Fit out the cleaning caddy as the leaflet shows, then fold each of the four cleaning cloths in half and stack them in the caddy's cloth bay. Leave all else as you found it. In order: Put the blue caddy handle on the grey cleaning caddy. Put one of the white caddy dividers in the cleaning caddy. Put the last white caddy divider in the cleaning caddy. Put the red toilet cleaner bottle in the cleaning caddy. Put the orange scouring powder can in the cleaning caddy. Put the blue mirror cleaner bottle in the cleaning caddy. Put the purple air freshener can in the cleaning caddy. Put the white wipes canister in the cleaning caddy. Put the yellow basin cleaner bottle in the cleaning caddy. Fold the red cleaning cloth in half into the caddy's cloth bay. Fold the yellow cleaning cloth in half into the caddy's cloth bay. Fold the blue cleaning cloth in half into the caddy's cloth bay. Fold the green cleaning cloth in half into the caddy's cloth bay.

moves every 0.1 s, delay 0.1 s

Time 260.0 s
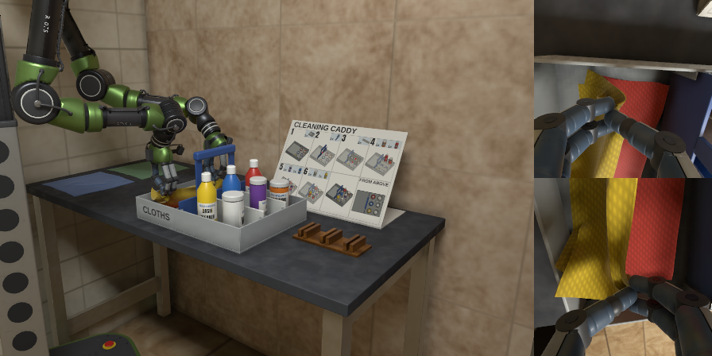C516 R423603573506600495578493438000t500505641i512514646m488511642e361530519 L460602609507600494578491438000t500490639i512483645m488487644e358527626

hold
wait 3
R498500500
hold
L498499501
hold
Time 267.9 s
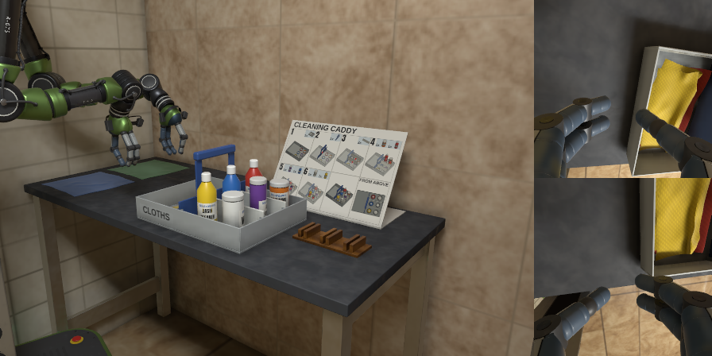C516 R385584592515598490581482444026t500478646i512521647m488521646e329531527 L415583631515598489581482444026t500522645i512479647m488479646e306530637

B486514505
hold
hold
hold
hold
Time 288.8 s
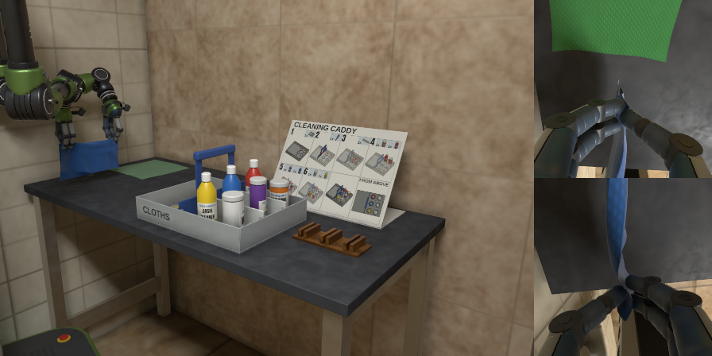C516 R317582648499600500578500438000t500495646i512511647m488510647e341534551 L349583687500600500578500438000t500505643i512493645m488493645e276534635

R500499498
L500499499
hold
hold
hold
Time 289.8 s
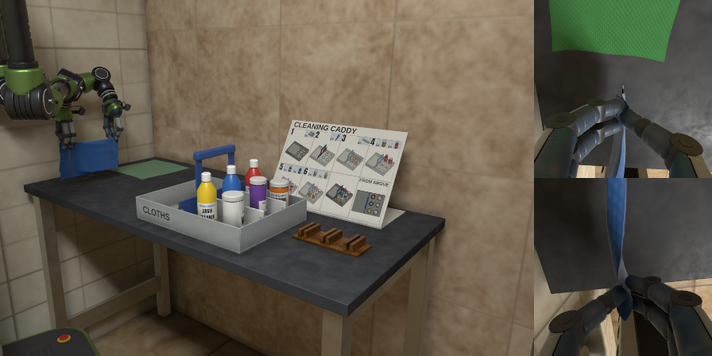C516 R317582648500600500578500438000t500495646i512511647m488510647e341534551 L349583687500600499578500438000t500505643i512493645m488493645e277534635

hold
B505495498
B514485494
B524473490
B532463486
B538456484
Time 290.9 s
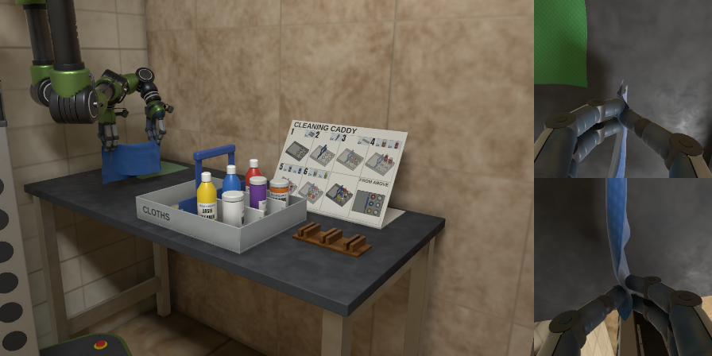C516 R363582635499600500573501432000t500495646i512511647m488510647e378534537 L399583671499600500573500432000t500505643i512493645m488493645e321534626

L494499501500500499500
hold
hold
hold
hold
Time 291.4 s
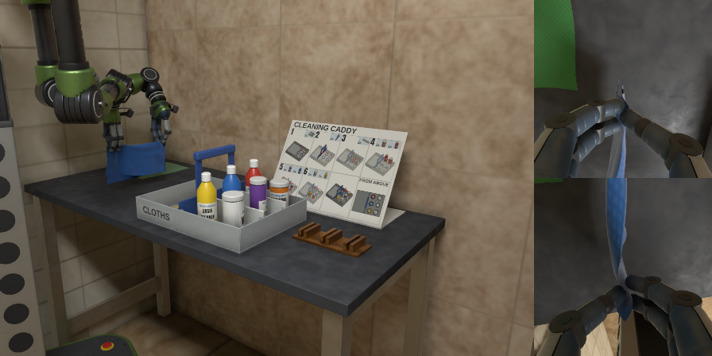C516 R364582635500600500573500431000t500495646i512511647m488510647e380534536 L399582671501600499573499431000t500505643i512493645m488493645e323534625

L504500498
hold
hold
hold
hold
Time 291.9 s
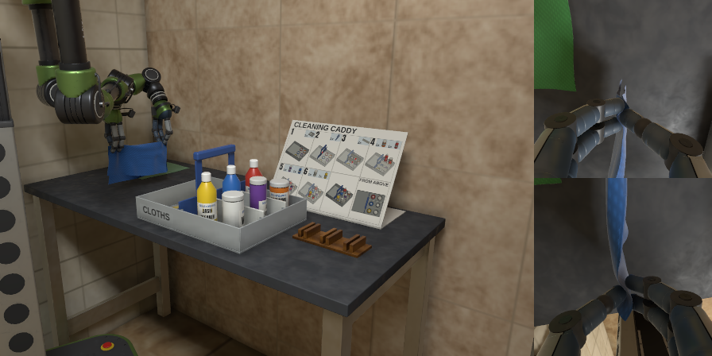C516 R366582634499600500573500431000t500495646i512511647m488510647e380534536 L401583671500600500573500431000t500505643i512493645m488493645e324534625

hold
hold
hold
hold
hold
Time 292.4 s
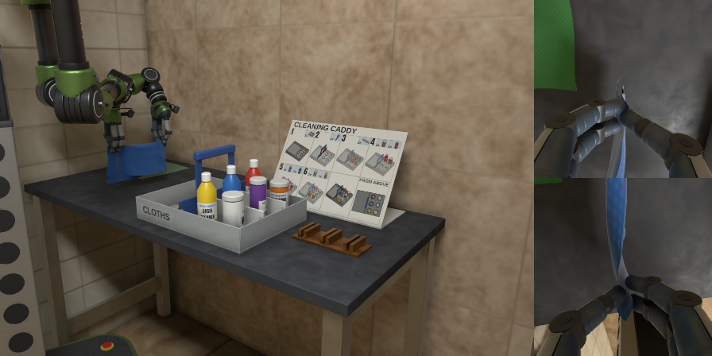C516 R365582635499600500573500431000t500495646i512511647m488510647e380534537 L401583671500600499573499431000t500505643i512493645m488493645e324534625

hold
R498500498 L498500498
R498503495500499500500 L496503496500499500500
R496507491500498500500 L494506493500498500500
R495512485500496500500 L490512490500496500500
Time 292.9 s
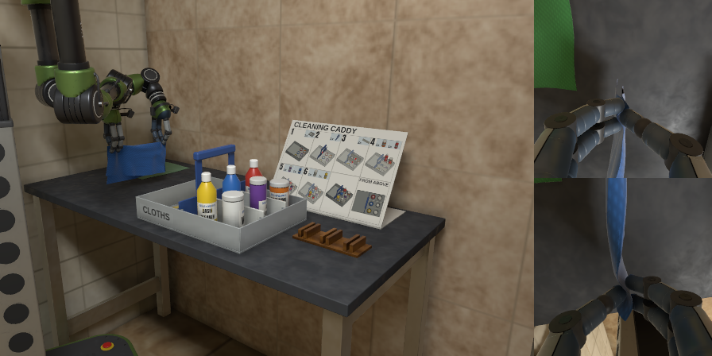C516 R365583634500600500573500432000t500495646i512511647m488510647e380534536 L400584670500600499573499432000t500505643i512493645m488493645e323534625

R493516480500495500500 L487516486501495500500
R493519477500494500500 L486519483501494500500
R495520475501494500500 L488519481501495500500
R500520476 L495519480
R506519476 L503519479500498500500
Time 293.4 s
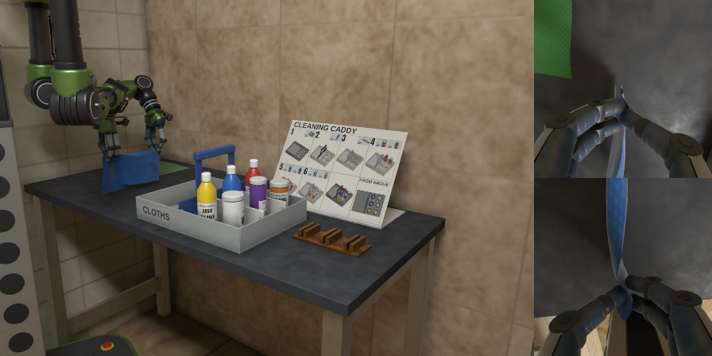C516 R363590625500600500578501438000t500495646i512511647m488510647e381534528 L395591664500600500578500437000t500505643i512493645m488493645e316533619

R511518478 L510518479
R515517480 L515517480
R518517481 L517516481
R519517482 L519516482
R519517482 L519516483
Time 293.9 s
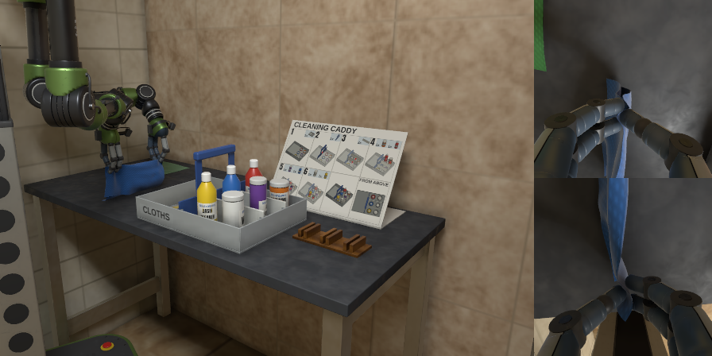C516 R368597618499600500578501438000t500495646i512511647m488510647e380533521 L400598657499600500578500438000t500505643i512493645m488493645e315533619

R519517483500500499500 L519517483
R518518484 L518518484
R518519485 L518519484
R517520485 L517520486
R516521485 L516521486
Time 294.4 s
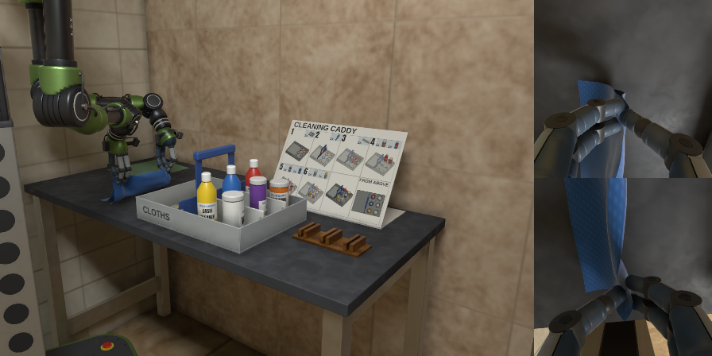C516 R376605611500600500578500438000t500495646i512511647m488510647e379533516 L408606650500600500578500438000t500505643i512493645m488493645e319534623

R514520487 L514519488
R511518490 L511517490
R508514493 L508513492
R505510495 L506510494
R503506496
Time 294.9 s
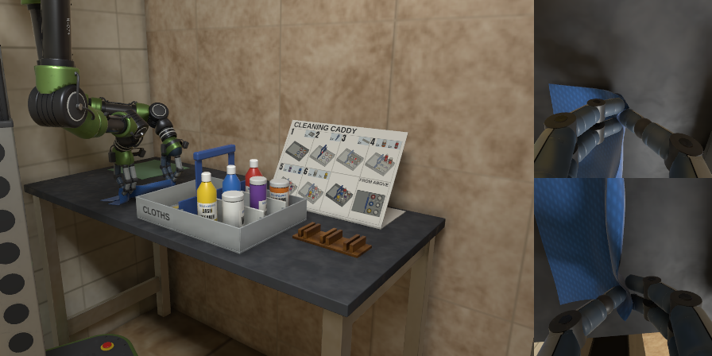C516 R382613607500600500578500438000t500495646i512511647m488510647e377532515 L414613646500600500578500438000t500505643i512493645m488493645e324534625

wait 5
L499500500
hold
hold
hold
Rt500508495i500504499m500504499
Rt500513493
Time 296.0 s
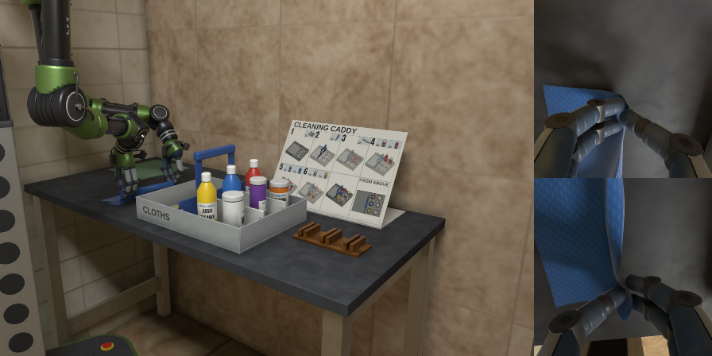C516 R382613606500600500578500438000t500495646i512511647m488510647e377532515 L414614645500600500578500438000t500505643i512493645m488493645e324534625

Ri500504499m500504499
Rt500512493i500505500m500504500
Rt500512493m500504500
Rt500512492
Rt500511492
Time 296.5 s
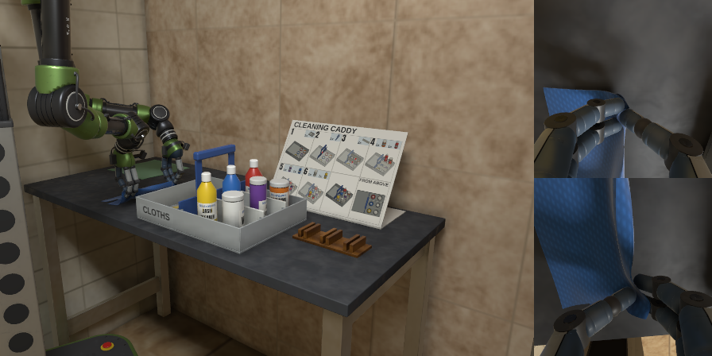C516 R382613606500600500578500438000t500508639i512521647m488520648e377532515 L414614645500600500578500438000t500505643i512493645m488493645e324534625

Rt500511491
Rt500510491m500498499
Rt500510491
Rt500509491
Rt500508492
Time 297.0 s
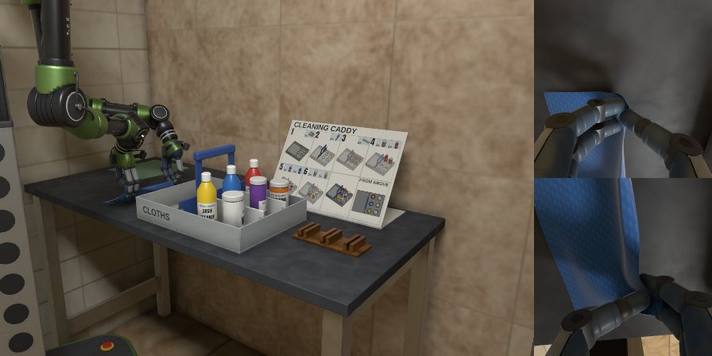C516 R382613606500600500578500438000t500517632i512523647m488523647e377532515 L414614645500600500578500438000t500505643i512493645m488493645e324534625

Rt500507492
Rt500506492
hold
Rt500505492
R498497500t500505492 L499497500
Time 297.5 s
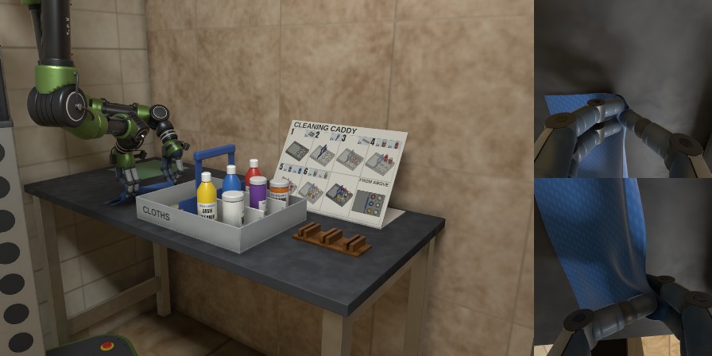C516 R382613606500600500578500438000t500521626i512524648m488523647e377532515 L414614645500600500578500438000t500505643i512493645m488493645e324534625

R497494501 L498492500
R496488502t500505493 L498485500
R495482502t500504494 L498478500
R495478502499500500500 L498473500
R495476502 L499471500
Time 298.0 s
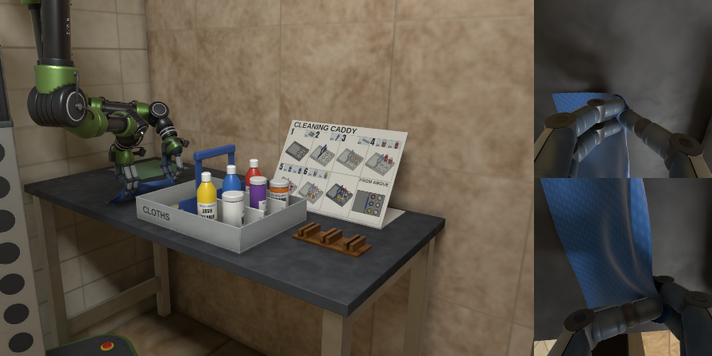C516 R382610607500600500578500438000t500524620i512523647m488522647e377532514 L414611646500600500578500438000t500505643i512493645m488493645e323534625

R497475501 L499471500
R498474501 L500472499
R500474499 L501473498
R501474498 L503473496
R504474496 L504474495
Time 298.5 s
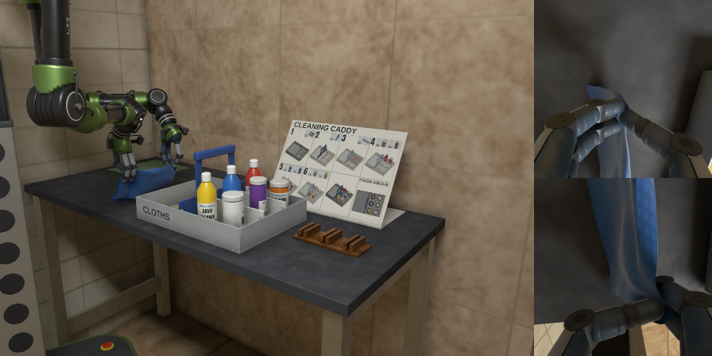C516 R381599607500600500578500438000t500525619i512522647m488522647e377532513 L414598646500600500578500438000t500505643i512493645m488493645e321534624

R506475494 L507474493
R508476493 L509476492
R510477491 L511477490
R510479491 L511479490
R509482491 L510481491
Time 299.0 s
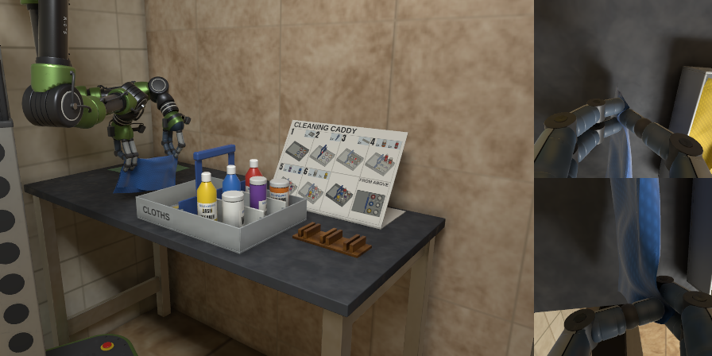C516 R383590605500600500578500438000t500525618i512522647m488522647e375532511 L417589643500600500578500438000t500505643i512493645m488493645e322534625

R507486493 L508485492
R505489494 L506489494
R503493496 L504493496
hold
hold
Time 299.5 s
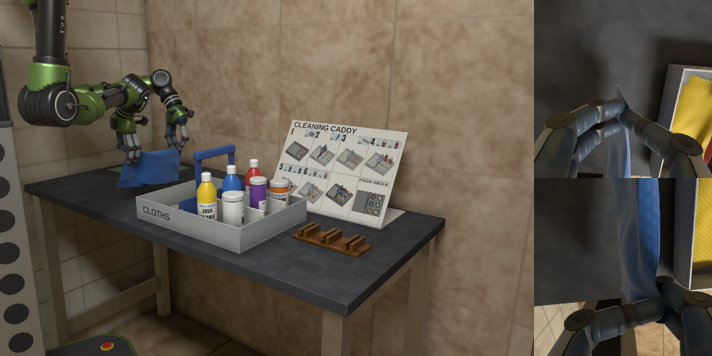C516 R387584603500600500578500438000t500525618i512522647m488522647e374531510 L421583640500600500578500438000t500505643i512493645m488493645e325534625

L499499499
hold
hold
hold
hold
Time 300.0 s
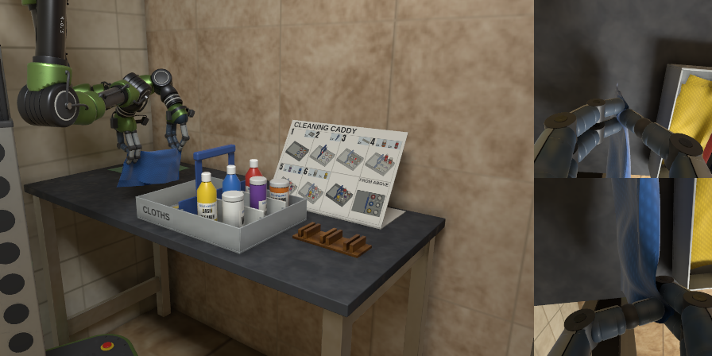C516 R387584602500600499578500438000t500525618i512522647m488522647e374531510 L421583640500600500578500438000t500505643i512493645m488493645e325534625

hold
hold
hold
hold
hold
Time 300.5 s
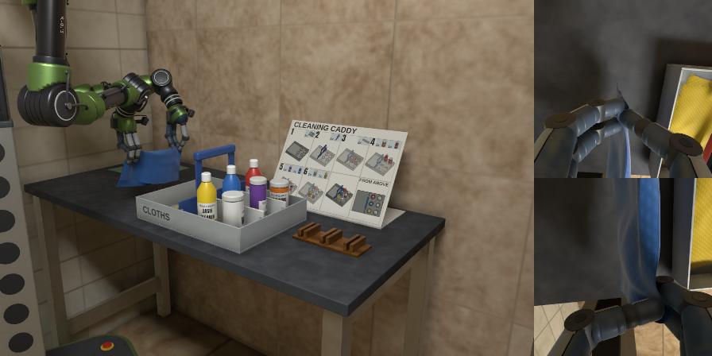C516 R387584602500600499578500438000t500525618i512522647m488522647e374531510 L421583640500600500578500438000t500505643i512493645m488493645e325534625

hold
hold
hold
R503499497 L502497497
R507498494 L506495494
R513496489 L512491490
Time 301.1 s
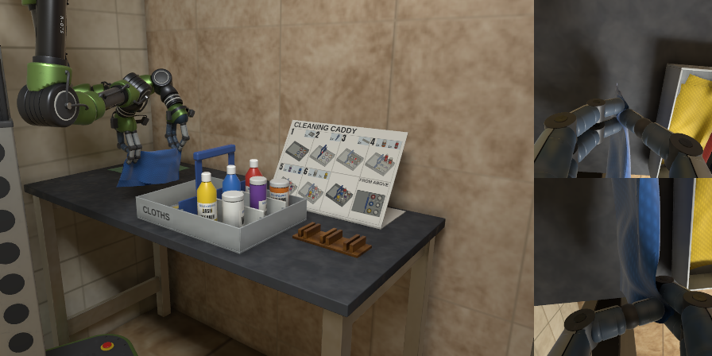C516 R388584602500600499578500438000t500525618i512522647m488522647e373531510 L422582639500600500578500438000t500505643i512493645m488493645e326534626

R517495486 L516489487
R520494484 L519487485
R521494483 L520486485
R521494483 L520486485
R521495483 L519487485
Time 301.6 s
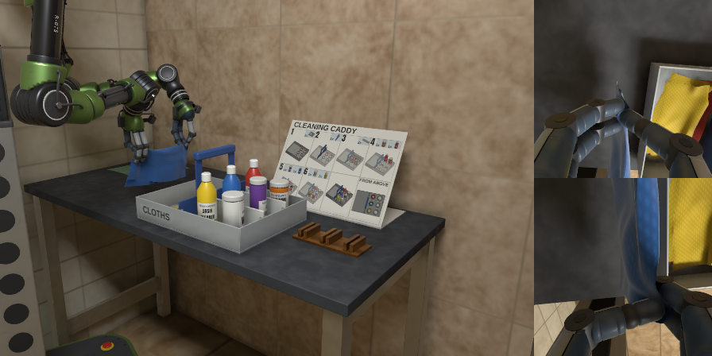C516 R396582596500600500578500438000t500525618i512522647m488522647e369531509 L430577634500600500578500438000t500505643i512493645m488493645e333533627

R521495483 L519489484500500499500
R521496483 L519492484
R521497483500500499500 L520495483
R521499483499500498500 L520497484499500499500
R521500482 L520499483499500498500
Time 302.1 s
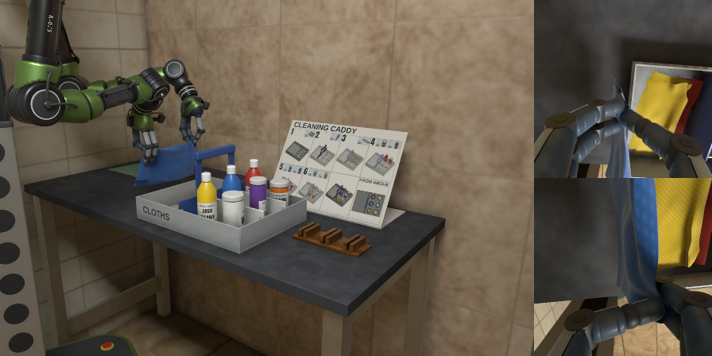C516 R405580589500600500578500438000t500525618i512522647m488522647e365530511 L438574627500600500578500438000t500505643i512493645m488493645e340532627

R521500482498500498500 L519499484
R520503483 L518503484499500498500
R518507485499500498500 L516506486
R512515489 L511513490499500499500
R506521495 L505519494499500499500
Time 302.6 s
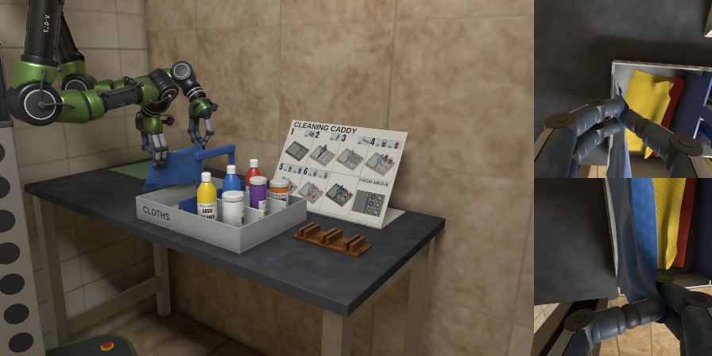C516 R413582583502600499578498438000t500525618i512522647m488522647e363531514 L446576622502600499578498438000t500505643i512493645m488493645e345531627

R501526499 L501524498
R498527501 L498526501
R498527501 L498526501
R498527501 L499526500
R499526500 L503524496499500499500
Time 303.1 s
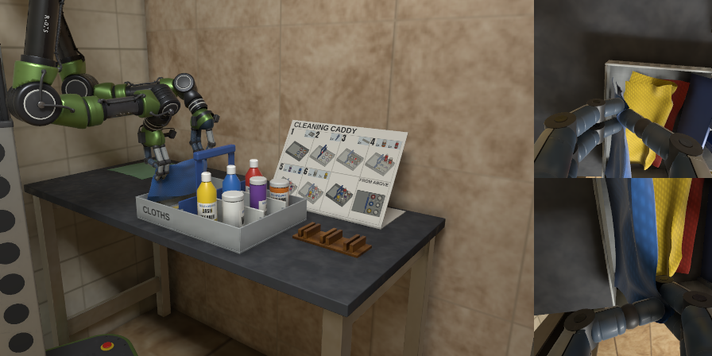C516 R414592582503600498578497438000t500525618i512522647m488522647e363531514 L447586621503600498578497438000t500505643i512493645m488493645e345531626

R500524499 L508522492499500498500
R502521497 L513518489498500497500
R504517496499500499500 L516516487497500495500
R505514495 L517515486496500494500
R505512495 L517515486495500494500
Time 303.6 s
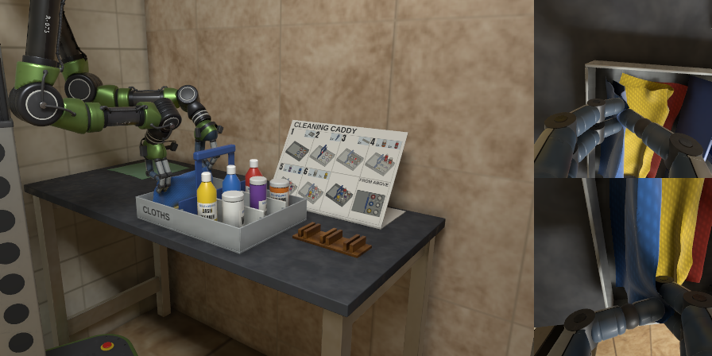C516 R416602581503600498578496438000t500525618i512522647m488522647e363531516 L452595617507600495578492438000t500505643i512493645m488493645e349530626

R506511494499500499500 L516515486495500493500
R507511494 L515516486495500493500
R508510494 L514517487495500493500
R508509494 L514518487494500493500
R509509493 L513519488494500493500
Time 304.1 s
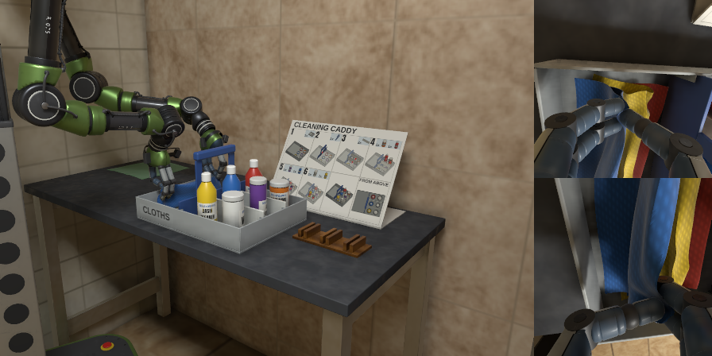C516 R418607579504600497578495438000t500525618i512522647m488522647e364531517 L459601612515598489577481439000t500505643i512493645m488493645e352529626

R508508493 L512520488495500493500
R508508493 L511519490495499493500
R507507494 L509518491496499494500
R506506495 L507515493496500495500
R505504496 L506512494497500496500
